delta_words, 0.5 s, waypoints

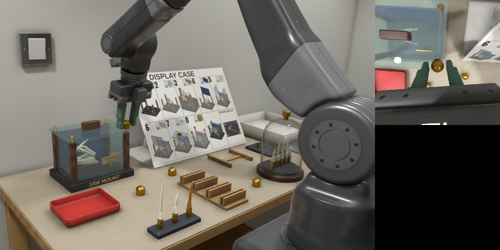R -157 279 982, -16 98 15, 65 -1 76, 34. Base. Camera 436, 1 27 96, 100 -4 0

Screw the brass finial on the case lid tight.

R left 2 down 3 away 2 tipnear 6 ccw 27 tipright 12
